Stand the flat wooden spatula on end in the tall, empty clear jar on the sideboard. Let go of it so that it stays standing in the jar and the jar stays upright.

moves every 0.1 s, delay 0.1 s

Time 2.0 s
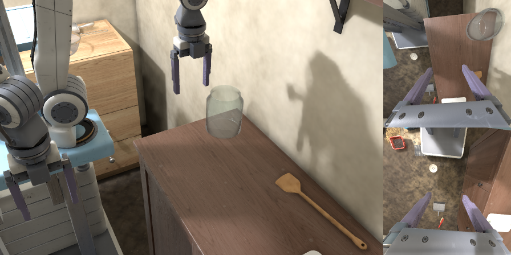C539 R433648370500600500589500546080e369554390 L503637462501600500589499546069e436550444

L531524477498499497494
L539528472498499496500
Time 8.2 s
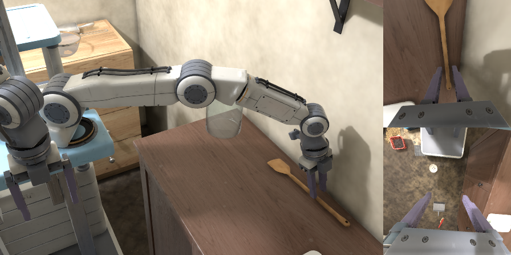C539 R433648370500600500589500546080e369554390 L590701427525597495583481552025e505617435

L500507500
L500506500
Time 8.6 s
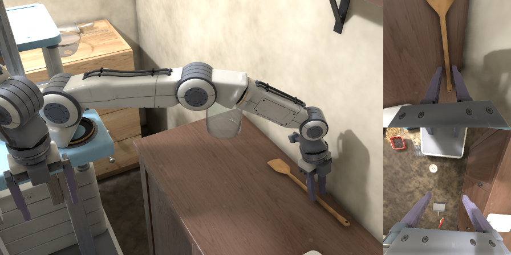C539 R433648370500600500589500546080e369554390 L591703427525597495583481552025e505618435

L500507500
L500507500
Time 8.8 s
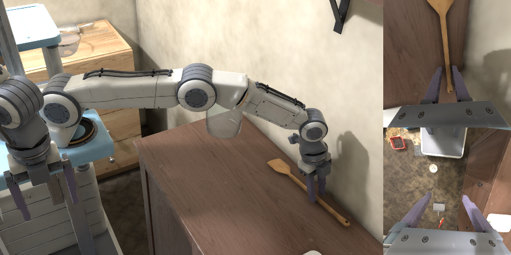C539 R433648370500600500589500546080e369554390 L591704427525597495583481552025e506619435

L500507500
L500507500
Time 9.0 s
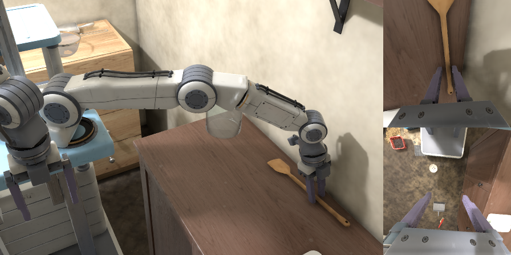C539 R433648370500600500589500546080e369554390 L591706427525597495583481552025e506620435

L500506500
L500500500
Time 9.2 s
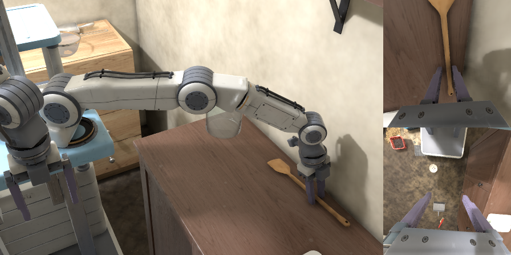C539 R433648370500600500589500546080e369554390 L591706427525597495583481552025e506621435

hold
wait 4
L500501500500500500475
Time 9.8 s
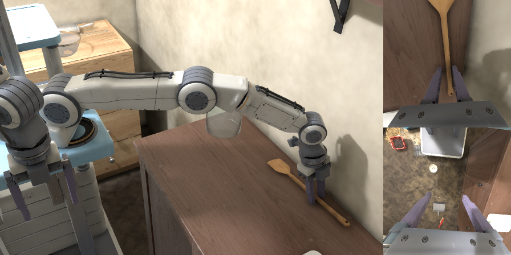C539 R433648370500600500589500546080e370554390 L591706427525597495583481552025e506620435

hold
hold
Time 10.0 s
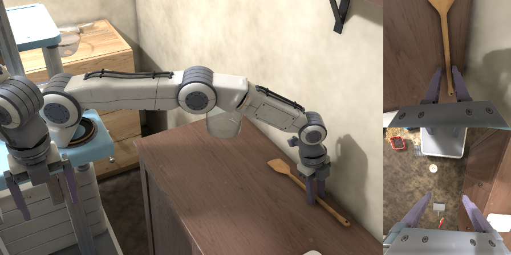C539 R433648370500600500589500546080e369554390 L591706427525597495583481552011e506620435

hold
hold
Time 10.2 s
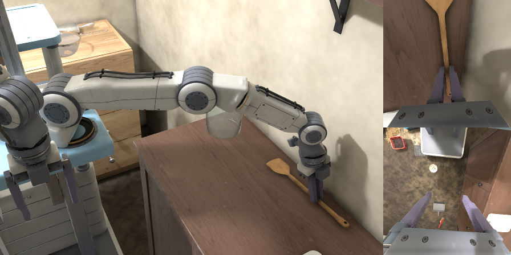C539 R433648370500600500589500546080e369554390 L591706427525597495583481552011e506620435

hold
L498495499501499500500
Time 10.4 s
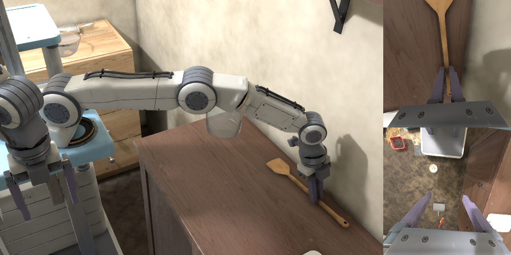C539 R433648370500600500589500546080e369554390 L591706427525597495583481552010e506620435

L495488496502498500500
L488480492504496499500
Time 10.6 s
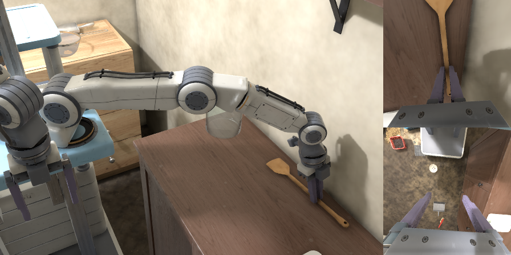C539 R433648370500600500589500546080e370554390 L590706427524597496583481552010e505618434

L480475489507494498500
L470469488510491496500
